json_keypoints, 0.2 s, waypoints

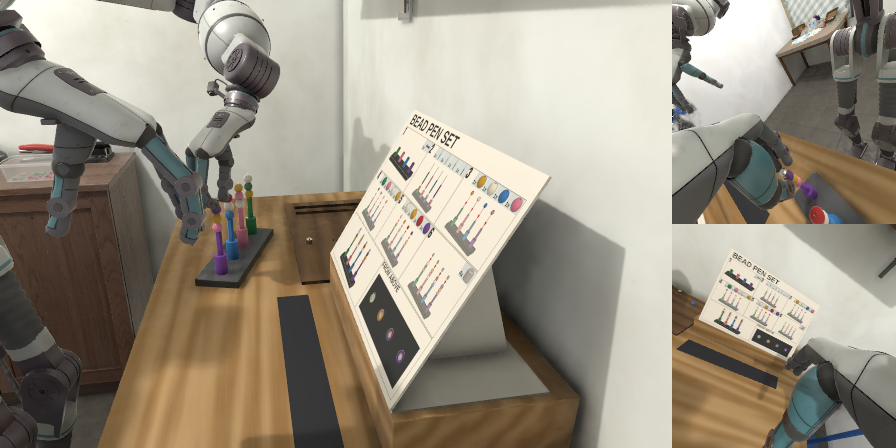R 489 -348 289, 0 0 -100, 100 0 0, 119, tips 21 -14 152, 30 130 154, 6 130 155. L 477 72 177, -1 2 -100, 43 90 1, 21, tips 21 -38 153, 34 -79 154, 9 -79 154. Base. Camera 720 -845 482, -1 93 -37, 100 1 -1
{"right": {"points": [488.9, -347.6, 408.7, 419.2, -347.8, 288.8, 558.2, -347.9, 288.6], "thumb": [21.3, -13.6, 151.9], "index": [29.9, 129.6, 153.6], "middle": [5.7, 130.3, 154.5]}, "left": {"points": [477.5, 70.2, 297.1, 485.5, 90.9, 177.4, 468.1, 53.8, 176.8], "thumb": [20.9, -37.7, 153.0], "index": [33.9, -78.8, 154.4], "middle": [9.5, -79.3, 154.1]}, "base": [0.0, 0.0, 0.000]}

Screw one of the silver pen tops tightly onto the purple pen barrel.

{"right": {"points": [489.0, -348.2, 408.4, 419.2, -348.4, 288.6, 558.2, -348.6, 288.2], "thumb": [21.2, -13.5, 151.9], "index": [30.0, 129.5, 153.6]}, "left": {"points": [474.9, 72.5, 298.0, 477.3, 93.4, 178.0, 472.9, 52.0, 178.0], "thumb": [20.9, -38.2, 153.0], "index": [33.9, -79.3, 154.6], "middle": [9.5, -79.2, 154.1]}, "base": [0.1, 0.0, 0.000]}
